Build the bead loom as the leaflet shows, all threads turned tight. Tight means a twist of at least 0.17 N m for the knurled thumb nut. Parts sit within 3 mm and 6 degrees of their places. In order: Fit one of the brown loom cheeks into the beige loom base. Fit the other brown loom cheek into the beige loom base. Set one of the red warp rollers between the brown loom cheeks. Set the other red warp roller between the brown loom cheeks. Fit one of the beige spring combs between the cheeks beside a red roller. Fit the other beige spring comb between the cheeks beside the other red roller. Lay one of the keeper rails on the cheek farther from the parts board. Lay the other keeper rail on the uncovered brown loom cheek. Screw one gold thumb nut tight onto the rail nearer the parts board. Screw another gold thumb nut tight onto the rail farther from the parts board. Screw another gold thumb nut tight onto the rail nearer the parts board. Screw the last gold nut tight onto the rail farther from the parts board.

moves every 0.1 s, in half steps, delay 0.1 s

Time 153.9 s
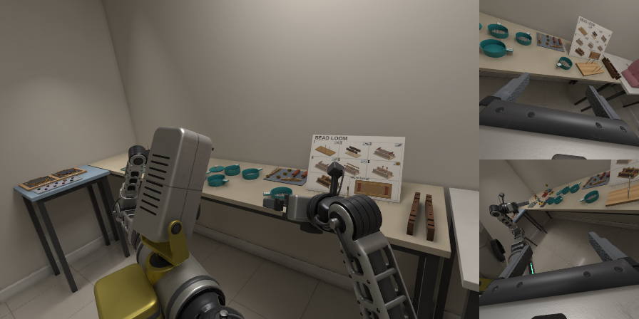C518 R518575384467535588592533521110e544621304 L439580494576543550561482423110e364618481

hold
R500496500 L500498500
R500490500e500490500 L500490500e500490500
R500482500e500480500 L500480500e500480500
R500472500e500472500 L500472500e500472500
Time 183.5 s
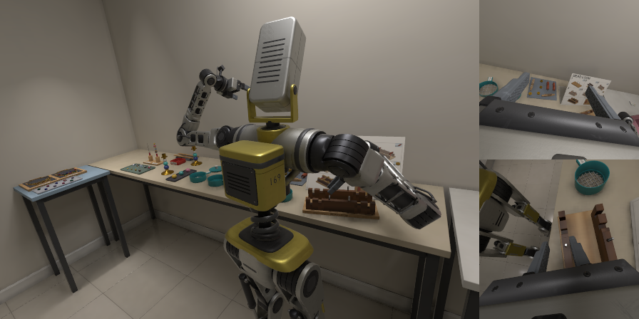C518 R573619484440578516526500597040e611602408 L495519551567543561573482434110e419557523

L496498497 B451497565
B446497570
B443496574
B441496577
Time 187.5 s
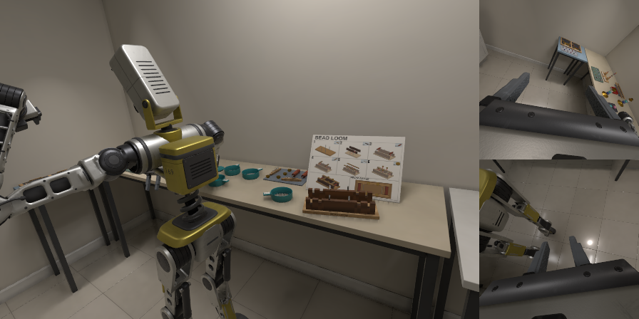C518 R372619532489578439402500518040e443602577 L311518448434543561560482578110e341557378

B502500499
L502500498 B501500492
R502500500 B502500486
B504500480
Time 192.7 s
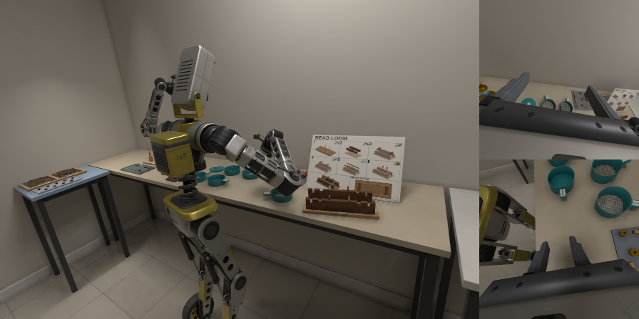C518 R505607552449577538559499581040e534599467 L428518636572543555566482427110e354557618

R566448479503554505500
R588468508503556505500
R606484530504556503500
R616496544505556503500e500504510
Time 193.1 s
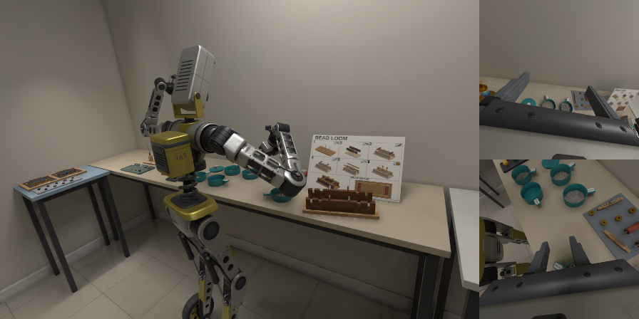C518 R523599552467575558587499549040e535594458 L427518636572543555566482427110e354557618

R616504550506556501500
R609520557504556501500
R600534561504556501500
R588552567504556499500
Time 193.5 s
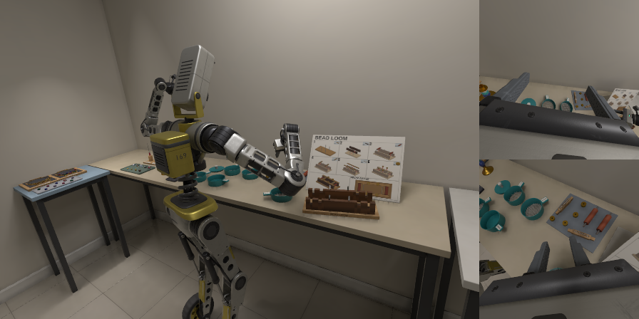C518 R546603564493572569600500510040e535596464 L428518636572543555566482427110e354557618

R579566571505556497500
R573574572505558497500
R569578571507558497500
R569578571507556497500
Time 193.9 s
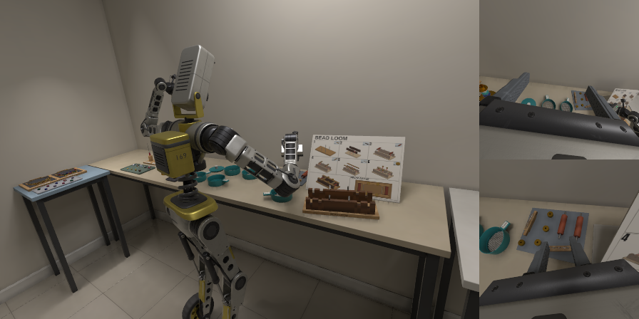C518 R561615577520570569596500472040e532602473 L428518636572543555566482427110e354557618

R566576569505554497500
R550562557502544498500
R535544540502532498500
R518524520500518498500
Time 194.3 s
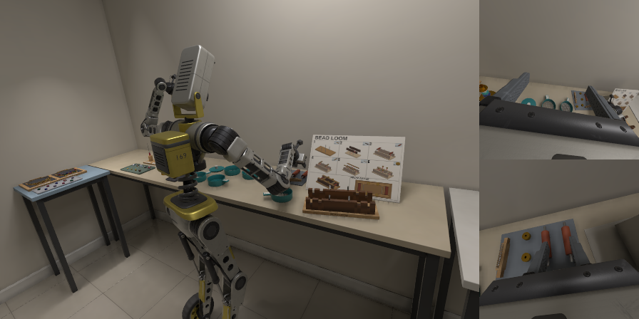C518 R575631591545567559579501439040e524608493 L428518636572543555566482427110e354557619

hold
R498500502500500498500
R498500502
hold
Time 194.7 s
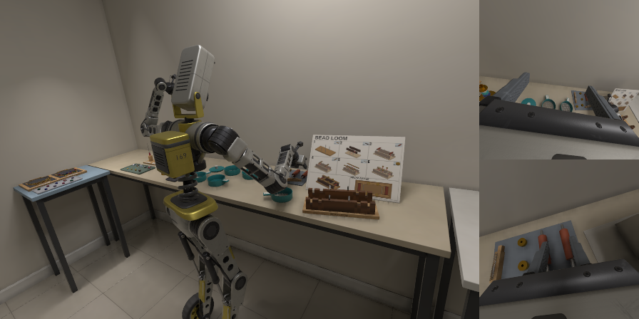C518 R575632592547567558577500437040e523608494 L428518636572543555566482427110e354557618

hold
hold
R500500502
hold
R500500502
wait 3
R516516503
R529532506
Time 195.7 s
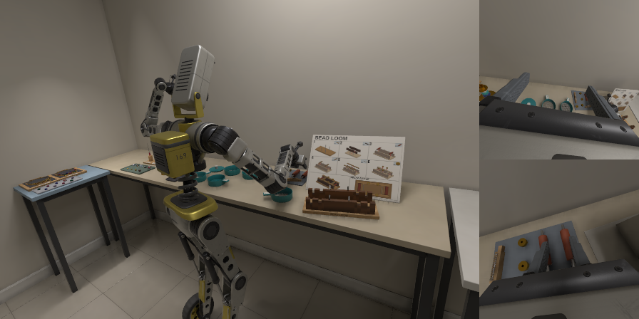C518 R576632592547567558577500437040e523608495 L428518636572543555566482427110e354557618

R529544508
R520550504
R510542502
R504528501
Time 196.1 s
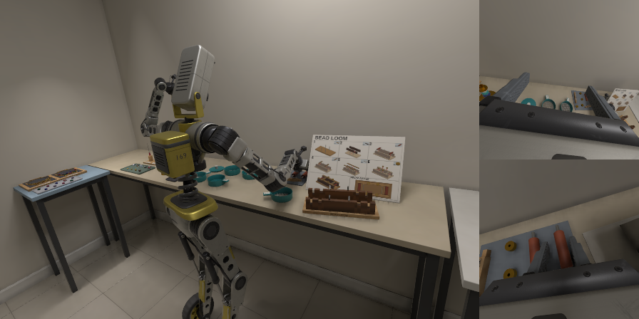C518 R581642594547567558577500437040e523608498 L428518636572543555566482427110e354557618

R500514500
hold
hold
R500500500500500500460
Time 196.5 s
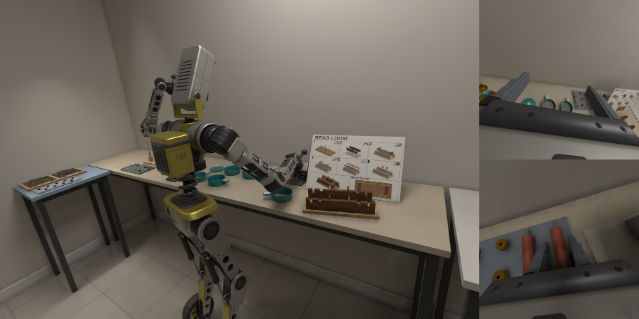C518 R581644594547567558577500437040e523608498 L428518636572543555566482427110e354557618

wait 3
R500500500
hold
hold
R500478500
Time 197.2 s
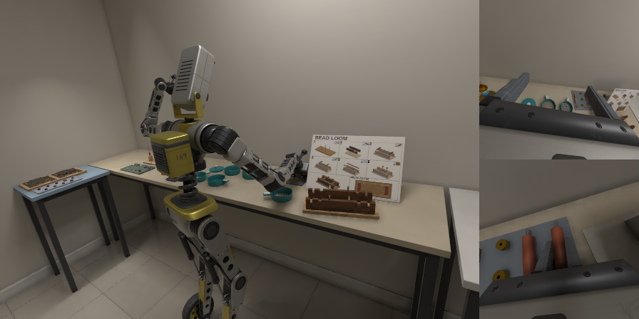C518 R581644594547567558577500437023e523608498 L428518636572543555566482427110e354557618

R500452500
R502422500
R502404500
R500394500e542458496
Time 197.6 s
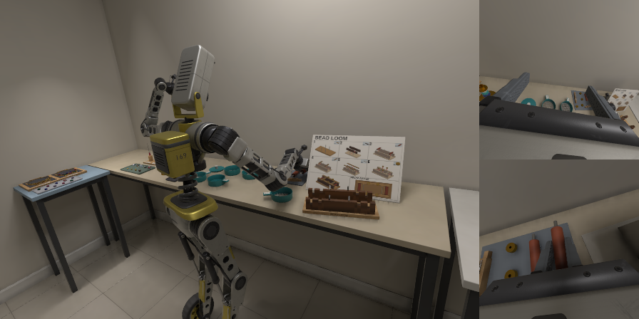C518 R581632594547567558577500437023e526605497 L428518636572543555566482427110e354557618

R500392500e546452497
R498394491
R493396484500498502500
R488396469
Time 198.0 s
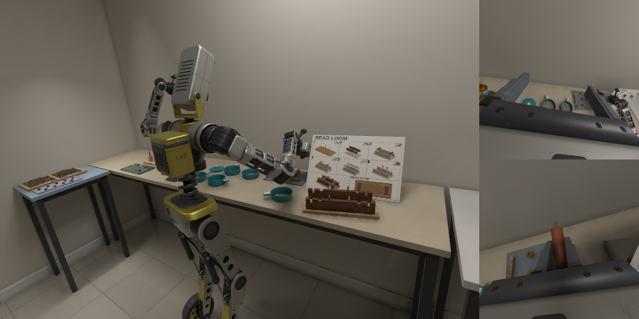C518 R581609593547567558578500437023e534596496 L428518636572543555566482427110e354557619

R485398456500496500500
R478400447500494500500
R476398440500494500500
R474400436500494500500
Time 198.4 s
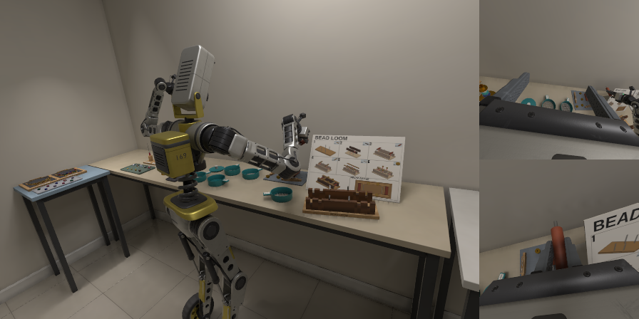C518 R578589584545567559579500439023e539591492 L428518636572543555566482427110e354557619

R474400436500494500500e520464482
R474400436498494500500e521460488
R474400436498494502500e527444479
R476402436500496502500e531428459
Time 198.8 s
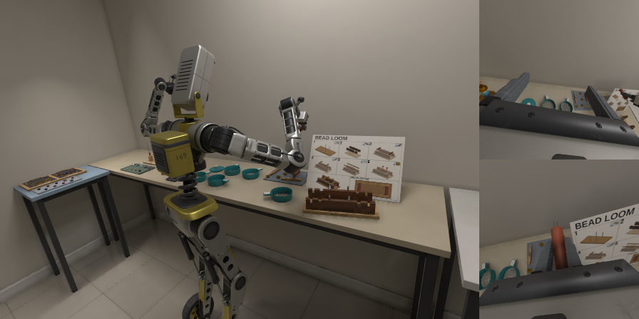C518 R572567570543567561582500443023e543583488 L428518636572543555566482427110e354557618

R481408431502496500500e527418436
R494428421500494500500e516434422
R506448411500494502500e504452413
R520470402500494502500e491472396
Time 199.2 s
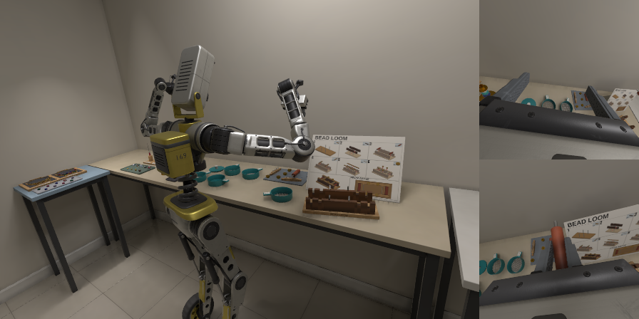C518 R568547552540567562584500446023e549565470 L427518636572543555566482427110e354557618

R532486392500494500500e479488394
R539496388500494500500e470500398
R540500386500494500500e461500400
R540500386500494500500e456496407
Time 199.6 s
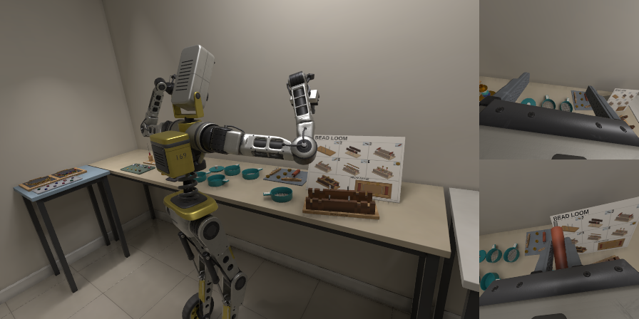C518 R575544529537567564587500450023e543564447 L428518636572543555566482427110e354557618

R539502388500496500500
R541516398500496500500e456500434
R542532415498494500500e469524463
R543558437498494500500e480540486
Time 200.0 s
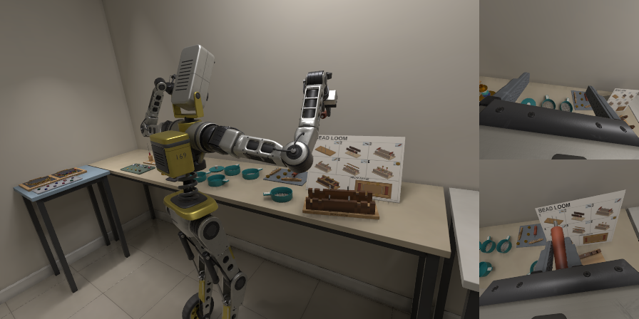C518 R584546506535567566589500454023e534565433 L427518636572543555566482427110e354557618

R544582456500496500500e484562501
R545600470500496500500
R545612481498496502500
R546614485498496502500
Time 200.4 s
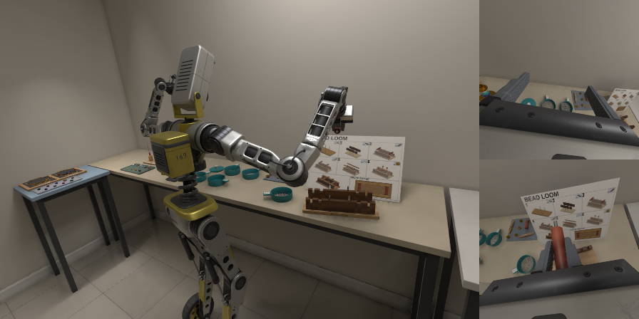C518 R593561497532566568590500457023e531575434 L428518636572543555566482427110e354557618

R546614487500496500500
R544614485500496500500
R544614485500494500500
R544612485500494500500e499530524
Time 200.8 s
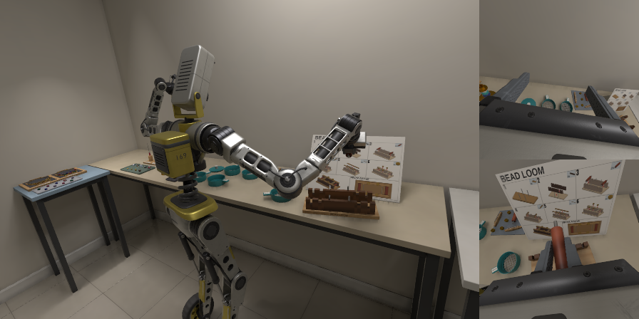C518 R604589493529567569592501461023e528588437 L428518636572543555566482427110e354557618

R544610486498496500500e504526529
R544610486498496500500e510520533
R542606484500496498500e517514538
R535588487500496498500
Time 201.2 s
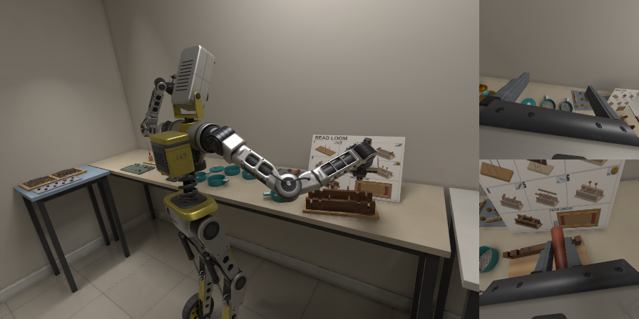C518 R612611491526567569593501464023e529592443 L428518636572543555566482427110e354557619

R524562493498496500500
R513530497
R504508499
hold
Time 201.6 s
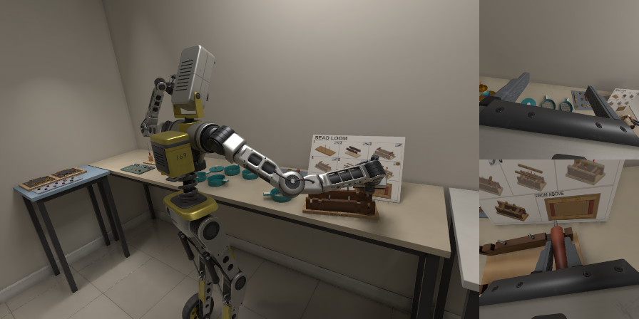C518 R618625489524567570594500467023e532592449 L428518636572543555566482427110e354557618

hold
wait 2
R500498498
hold
hold
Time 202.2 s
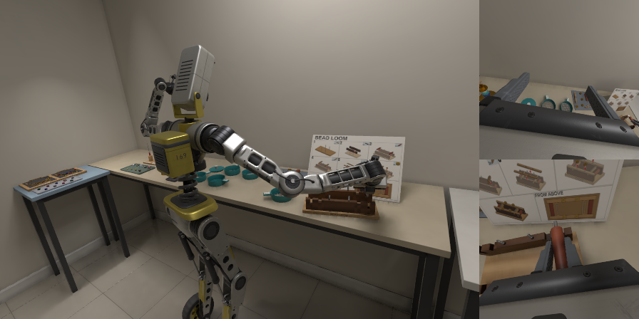C518 R618625489524567570594500467023e532592449 L428518636572543555566482427110e354557618

hold
R505508495502502498500
R506516491502504498500
R506518493502504500500
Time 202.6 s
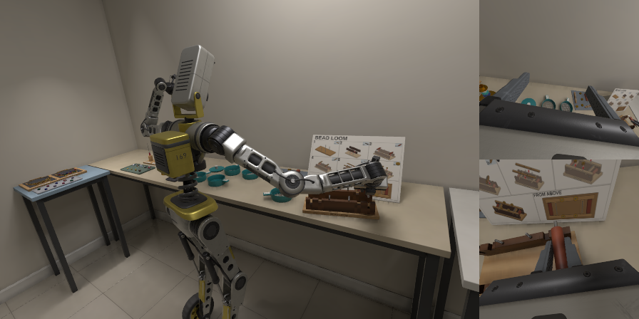C518 R619626488525567570594500466023e532592449 L428518636572543555566482427110e354557618

R503518495500504500500
R502514498
R500512500
hold
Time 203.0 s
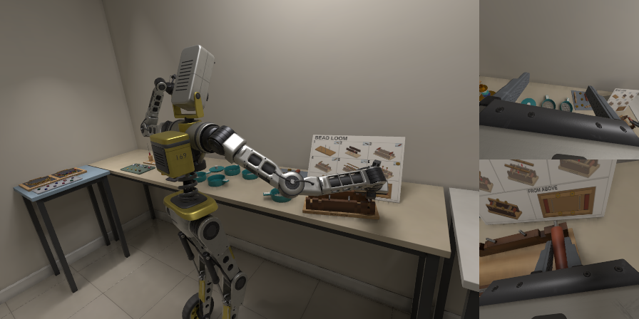C518 R619629487527566570593500464023e532592450 L428518636572543555566482427110e354557618

hold
hold
R500518500
R500534500
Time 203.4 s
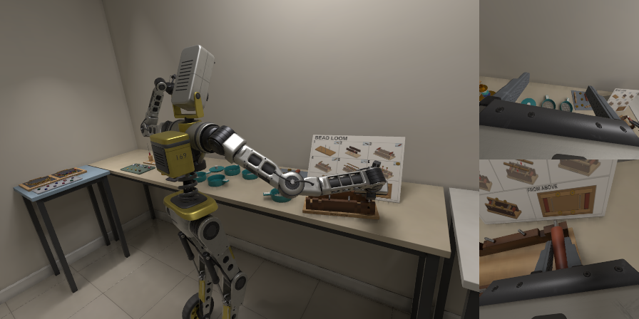C518 R619631487527566570593500464023e532593450 L427518636572543555566482427110e354557618

R500534500
R500524500
R500514500
hold
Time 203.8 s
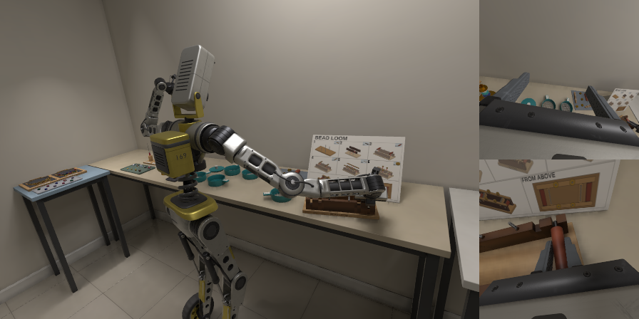C518 R619637487527566570593500464023e532594452 L428518636572543555566482427110e354557618

hold
hold
R500500500500500500512
hold
hold
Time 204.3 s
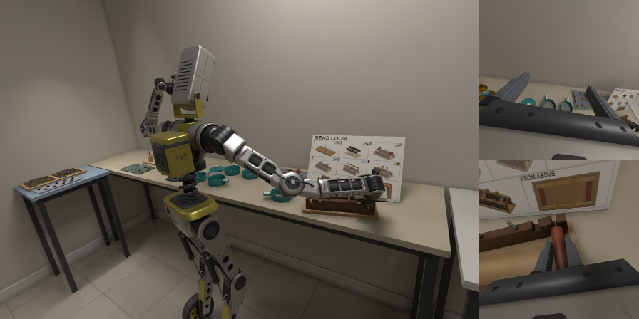C518 R619637487527566570593500464035e533594452 L428518636572543555566482427110e354557618

hold
R500488500
R500466498
R498440500
